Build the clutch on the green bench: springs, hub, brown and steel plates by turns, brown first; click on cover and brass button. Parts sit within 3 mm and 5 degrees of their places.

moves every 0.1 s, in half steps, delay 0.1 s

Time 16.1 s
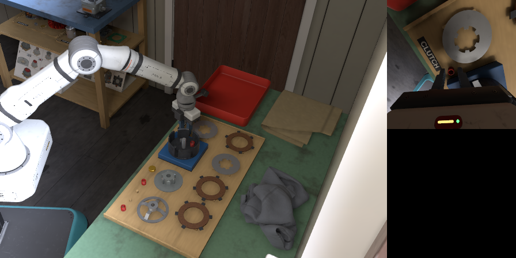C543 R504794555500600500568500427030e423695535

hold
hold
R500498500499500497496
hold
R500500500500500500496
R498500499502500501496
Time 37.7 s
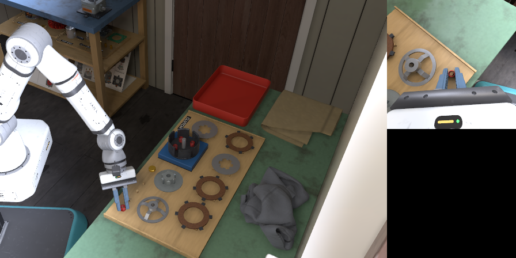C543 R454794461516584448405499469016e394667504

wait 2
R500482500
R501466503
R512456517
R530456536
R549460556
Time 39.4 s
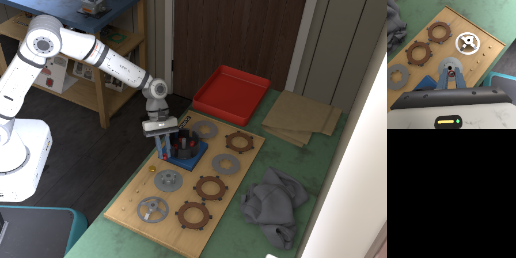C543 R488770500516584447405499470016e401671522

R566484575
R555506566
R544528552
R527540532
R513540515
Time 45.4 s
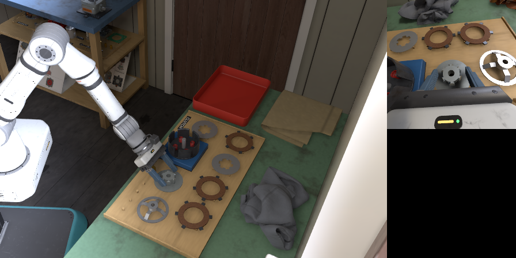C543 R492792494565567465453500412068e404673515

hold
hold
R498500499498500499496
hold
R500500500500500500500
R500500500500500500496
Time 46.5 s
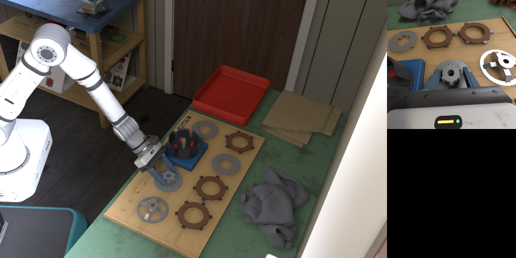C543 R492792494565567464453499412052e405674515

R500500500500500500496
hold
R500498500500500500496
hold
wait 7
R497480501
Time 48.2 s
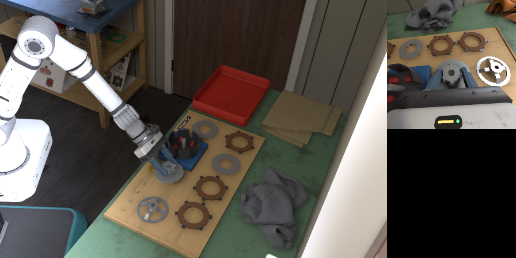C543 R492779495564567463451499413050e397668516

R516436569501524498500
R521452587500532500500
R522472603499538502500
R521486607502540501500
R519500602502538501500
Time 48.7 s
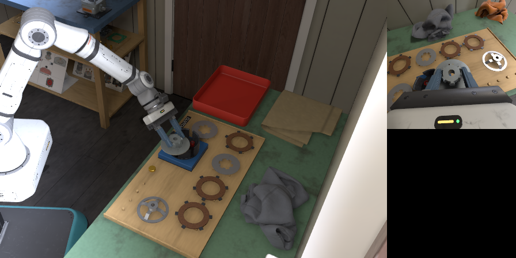C543 R497766515553567447430499429050e395668527

R516512589500532500500
R512526563500522500500
R507532536501514498500
R503522512
R502510505
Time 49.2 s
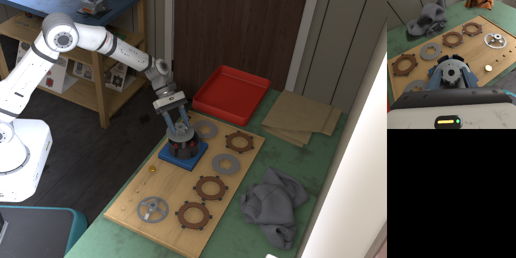C543 R501771532540567438416500446050e405678540

hold
hold
hold
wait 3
R509500486
R516502475
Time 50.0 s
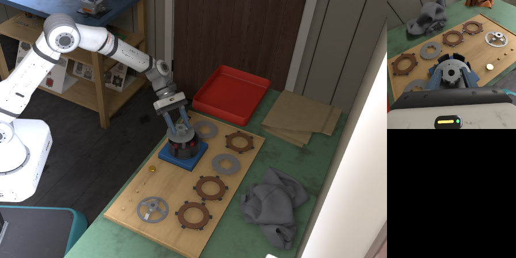C543 R501771532540567438416500445050e406679541

R518504471500502500500
R512506479
R507508490
R502508496
R500512500
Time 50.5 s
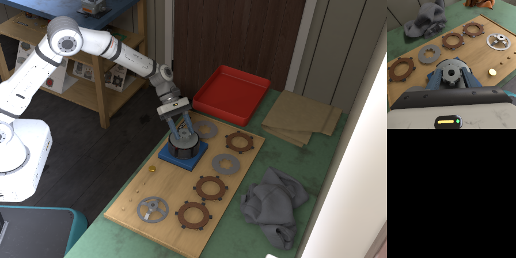C543 R504773527540567437416500446050e409680539

R497516501
R497522501
R498524499
R498520499
R498518499499500502510
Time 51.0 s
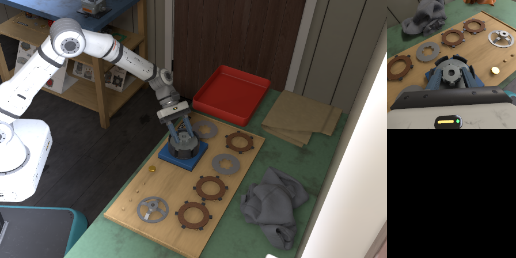C543 R504778527540567437416500446050e411682539

R498510499499500502508
hold
hold
hold
hold
R500468500
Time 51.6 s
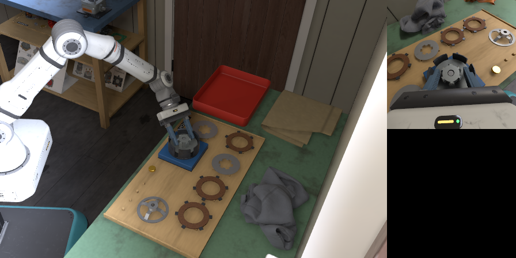C543 R504780527540567437416499446058e412683540

R501436498500500500540
R506420492501498498540
R513434477500498500540
R529472452502494501540
R541508426502492501537
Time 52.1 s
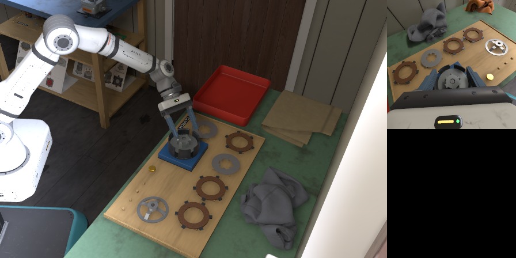C543 R506766524540567438416499445077e407678537

R551534411502490501500
R553540410502488501500
R551540411502488501500
R551540411500488500500
R548540416500490500500
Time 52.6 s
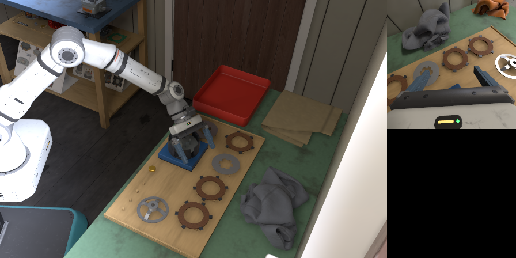C543 R518774502545569443422499437110e414682526

R544540426503490499500
R531536444503492499500
R520532463500494500500
R510520483
R506510492
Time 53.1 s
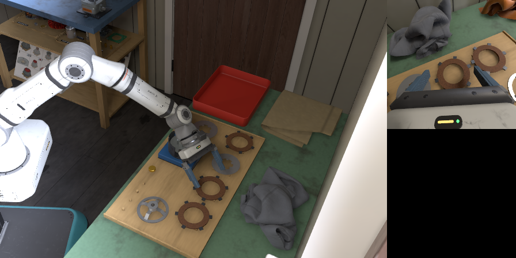C543 R526784487549570447427500432110e421689517

hold
hold
hold
R503512493
R508526484
R508534484
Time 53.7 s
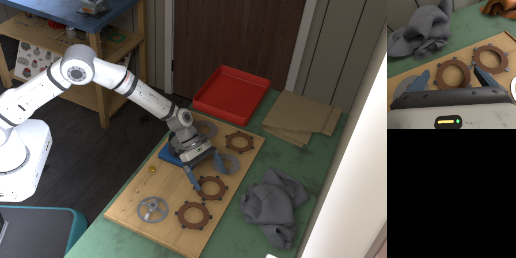C543 R528786485549569447426500432110e423691517

R503530493
R500522500
R500516500
hold
R500500500
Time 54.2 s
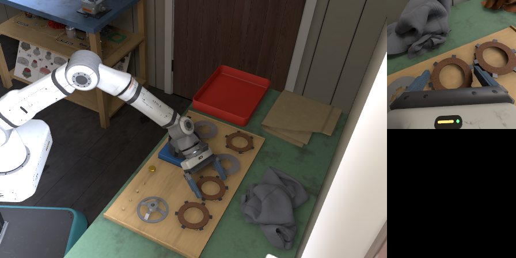C543 R528792484549569447427500432110e426695516

R500498500500502500496
hold
hold
R500500500501500498496
hold
R500500500500500500496
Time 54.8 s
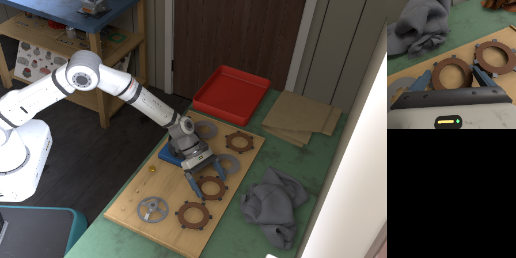C543 R528792484548569447426500433103e426695516

hold
hold
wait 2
R500490500
R499478502
R496456505
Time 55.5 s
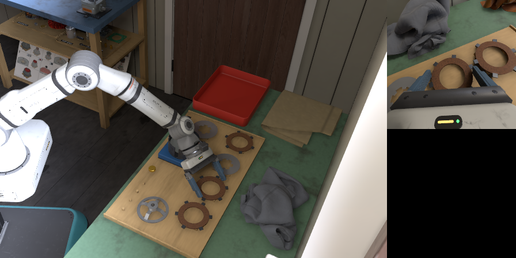C543 R529792484548569447426500433103e426695516

R492442512
R480432533
R467434555
R454444575
R449460586
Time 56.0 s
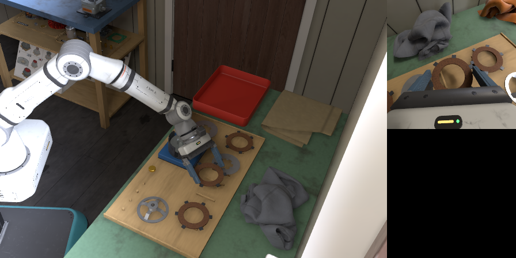C543 R525778490549569447426500433103e419686519

R446470592
R444474595
R444476595
R445482594
R448492588
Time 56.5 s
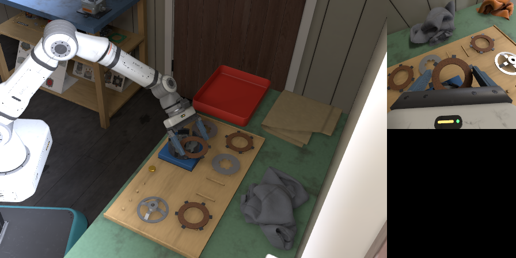C543 R512770513549569446426500433103e408677529

R453502577
R466518555
R481528531502500501500
R492524512
hold
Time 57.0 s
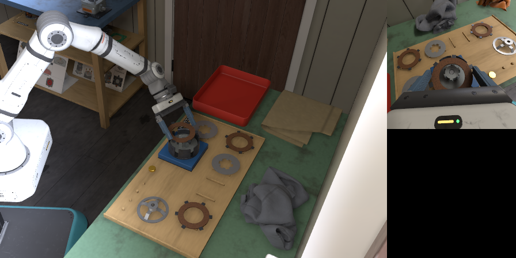C543 R502771530549569447426500433103e403675537

R499502502
hold
hold
R500498500
hold
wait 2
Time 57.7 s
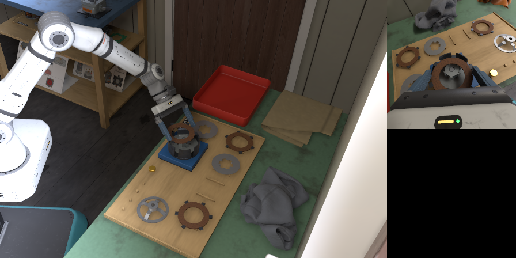C543 R501773531548570447426500433103e403676537

hold
R506502492
R514504484500498500500
R518506480
R516504481
R508506488
R502508496
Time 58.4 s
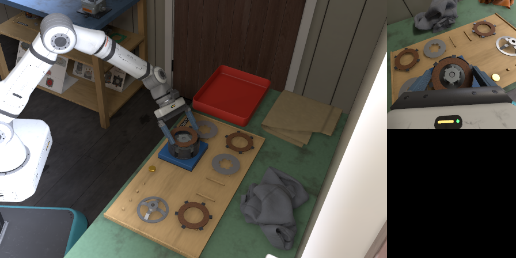C543 R504774527549570447427500432103e405677536

R500506500
R500504500500500500510
R500502500
hold
hold
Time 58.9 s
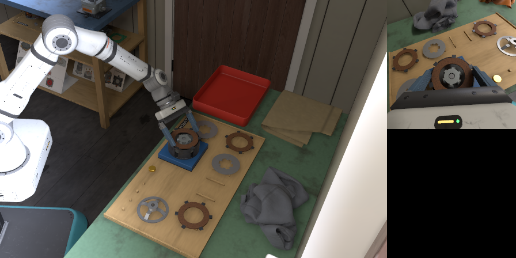C543 R505776527549570447427500432103e406677536

hold
hold
hold
R500496500
R500494500
hold
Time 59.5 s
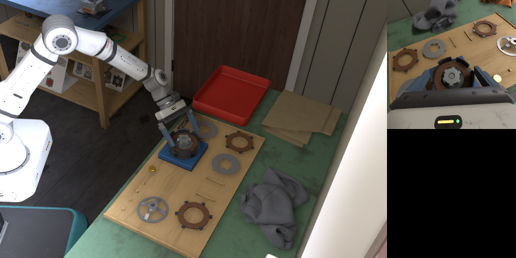C543 R505775527549570447427500432110e406677536

hold
hold
R502468505500498500500
R506438511498494499500
R517426530499484497500
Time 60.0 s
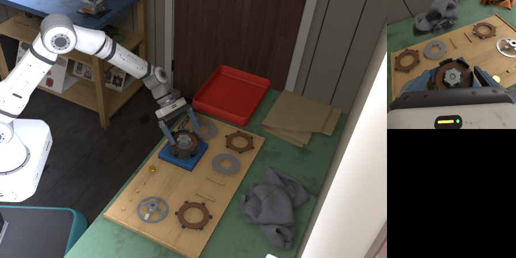C543 R505771528549570448427500431110e405677535

R527446550499474497500
R537476566497466496500
R541506572497464496500
R542528575497462496500
R543538573498462495500
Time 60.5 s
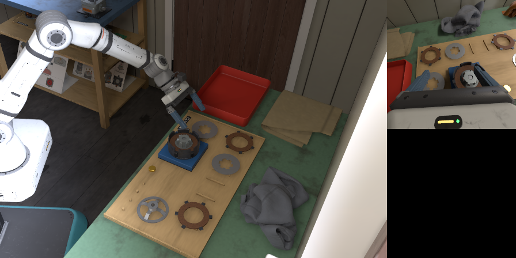C543 R514764542563567461447500415110e402675537

R537548568498464495500
R534556564500468496500
R526562552499474497500
R520562538499482497500
R510554520501488498500
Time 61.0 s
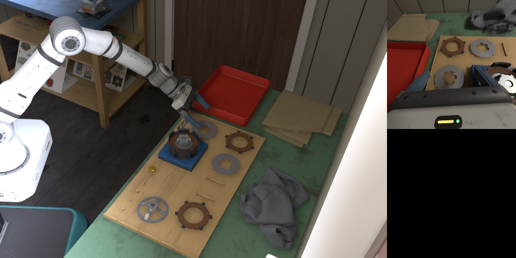C543 R523777558573565478472500404110e410682542

R505542509
R501524503500498500500
R500510500
R500502500
hold
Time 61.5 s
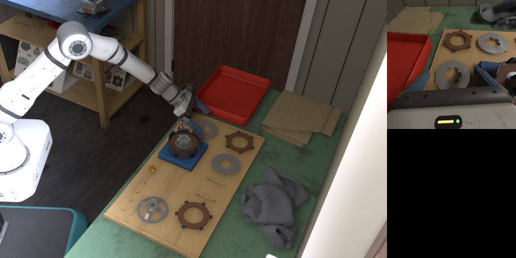C543 R524785560574564481476500403110e414687544

hold
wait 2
R507512499
R512526497
R512536497
R505530498
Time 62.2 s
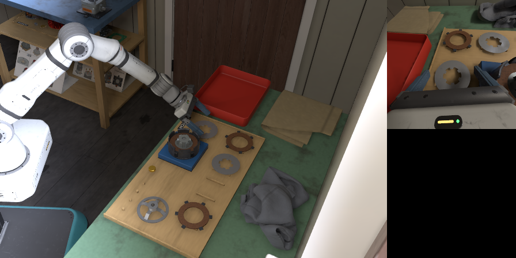C543 R525788559574564481475500403110e416689545

R500520500
R500514500
hold
hold
hold
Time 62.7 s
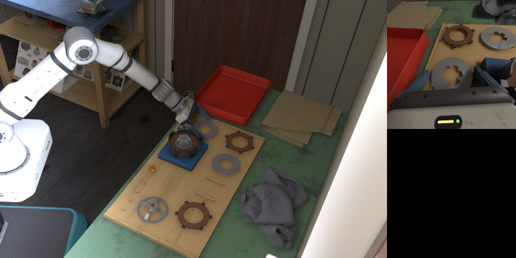C543 R526793559574564481476500403110e418692545

R500500500500502500496
hold
hold
R497498501500498500496
hold
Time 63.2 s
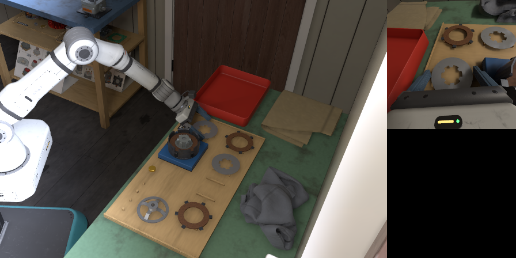C543 R526793559574564481475500403104e418693545

R500498500500500500496
hold
hold
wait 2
R498490499
R498476499
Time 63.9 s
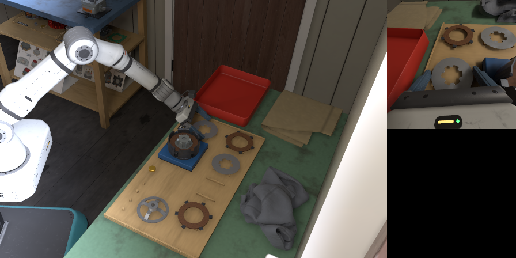C543 R526793559574564481475500403103e418693545

R498458499
R495442496
R488426483500504500500
R478418467500508500500
R465426448500512500500
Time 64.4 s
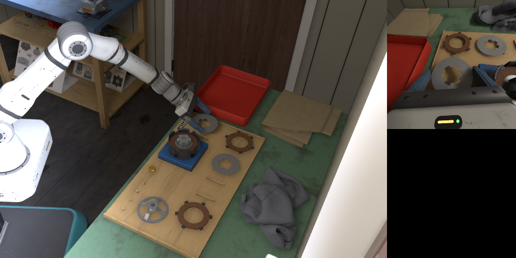C543 R525782558574564480474500403103e413686543

R453444431500516500500
R444464416500518500500
R440480412500520500500
R442498416500520500500
R449512425498518499500
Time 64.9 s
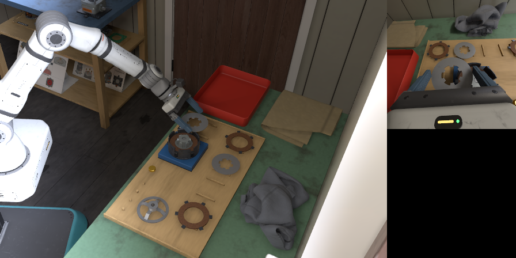C543 R512769541571564471462500408103e401673535

R465526448498512499500
R479530470499506502500
R490522489
R497510496500502500500
hold
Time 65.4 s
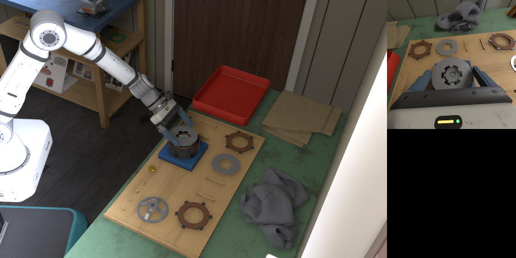C543 R504774529568564464454500411103e400672532

hold
hold
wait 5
R502504496500498500500
R504506495
R504508495
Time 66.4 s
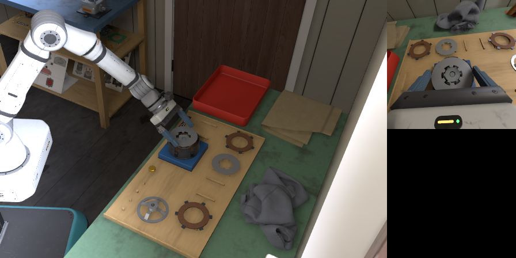C543 R504774529568564464453500412103e400672532

R503504499
R501502498
R501502498
R500502500
R498502504
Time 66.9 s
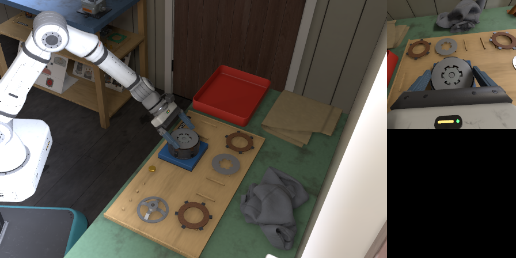C543 R505776528568564464454500411103e401673532

R497500501
R496500498
R499502497
R500506500
R502504501
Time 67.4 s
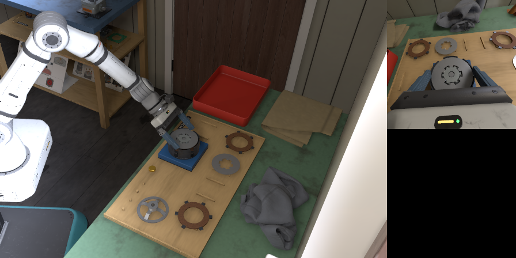C543 R505777528568564464454500411103e402673532

hold
hold
hold
R500500500500500500510
hold
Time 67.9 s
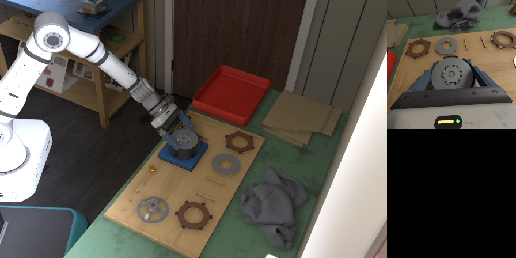C543 R505777528568564464454500411103e402673532

hold
hold
R500496500
R500488500
R500484500
hold
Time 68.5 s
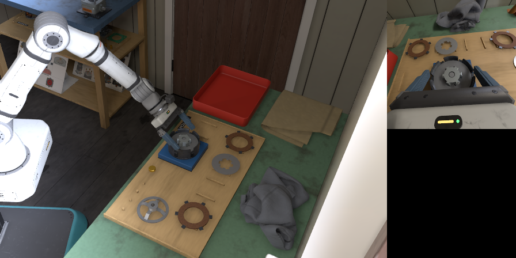C543 R505776528568564464454500411110e402673532

hold
hold
hold
R510470502
R527444508500498500500
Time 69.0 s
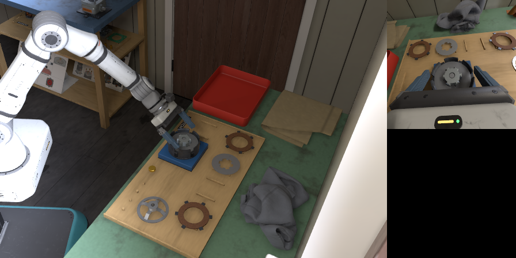C543 R505775528568564464454500411110e401672531

R556446517499496497500
R581476525499494497500
R598506531497494496500
R603518530498494495500
R602526532498494495500
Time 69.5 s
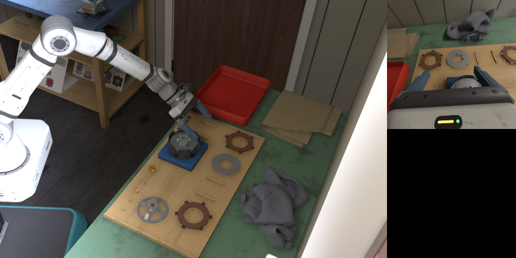C543 R523768533570563466457499410110e406676533

R603528530500494496500
R600530531500494496500
R595532529500494496500
R583540526498494495500
R569544521
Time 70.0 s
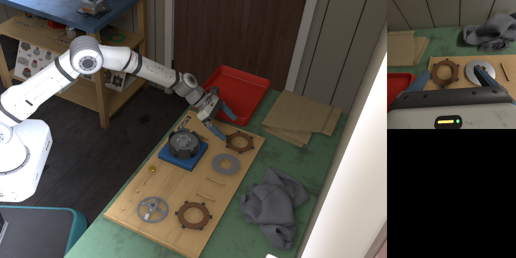C543 R548775541573560469461500408110e423696537

R546542515499496497500
R524536509
R510522502
R504512502
hold
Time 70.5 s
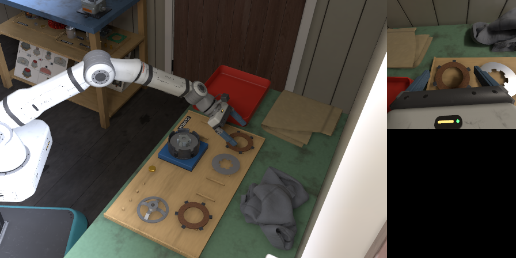C543 R557784543575559470463500407110e431710539

hold
hold
R508514497
R513528495
R511536496
R503528499
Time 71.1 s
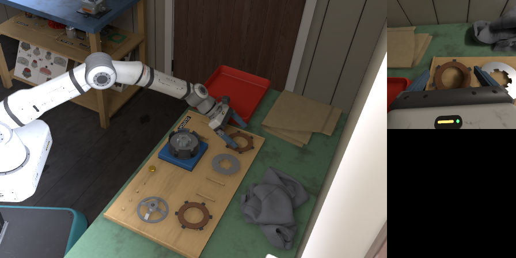C543 R558787543575559470463500407110e433713539

R500518500
R500514500
R500508500
hold
hold
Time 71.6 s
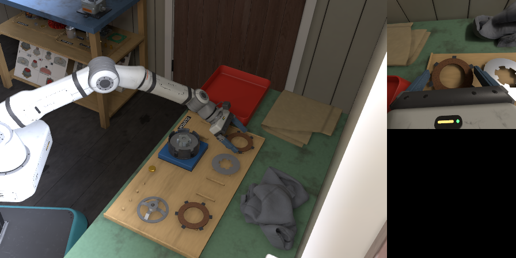C543 R559793542575559470463500407110e434716540

R500500500500500500496
hold
hold
R500498500500500500496
hold
R500498500500500500496
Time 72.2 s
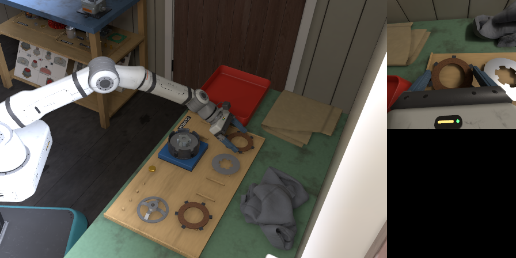C543 R559793542575559470463500407104e434716540

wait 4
R498488499
R498476499
R492454498501502498500
R482442496501504498500
R457430493500510500500
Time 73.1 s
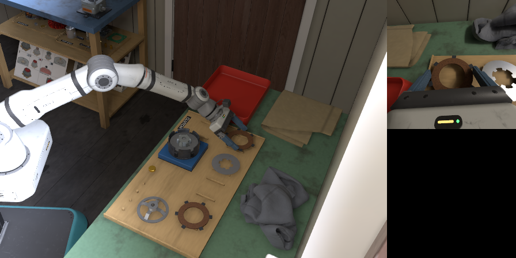C543 R559788542575559470463500407103e433713539

R432434486499516502500
R407446481499520502500
R394462477500524500500
R385472477500526500500
R383476476499528502500
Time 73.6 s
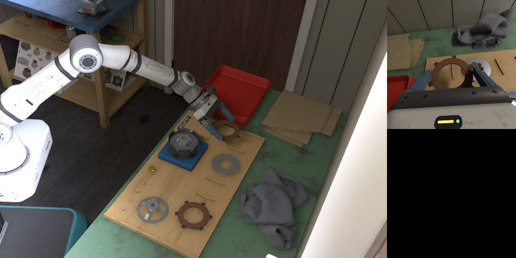C543 R541774539571559460451500413103e421694539

R381478475499528502500
R383482476499528502500
R391492478499526502500
R404504479499522502500
R430520485500516500500
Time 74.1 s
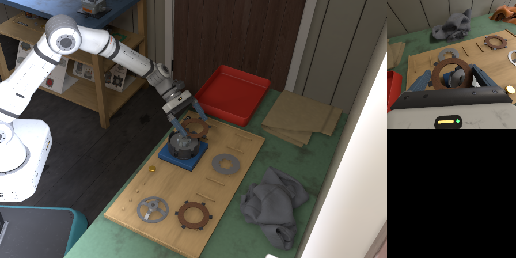C543 R511769534560558445432500426103e407679540

R458530491500510500500
R482526496499506502500
R494512499
hold
R498500499
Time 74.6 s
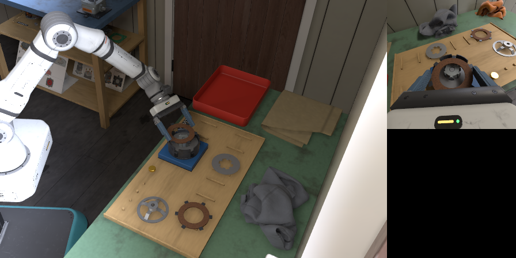C543 R501773532555559440426499432103e404677541

hold
hold
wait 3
R508500493
R514502484
R518504480
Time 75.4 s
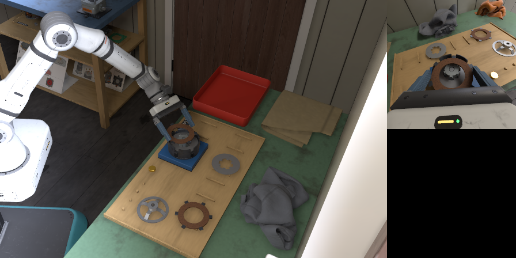C543 R501773531555559440426499432103e405678540

R517502482
R510504489
R503506495
R500506500
R500504500501500498510
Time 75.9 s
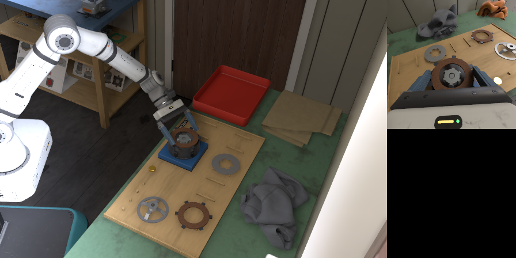C543 R505775528555559440426499432103e407679539

hold
R500500500500500500500
hold
hold
R498496499
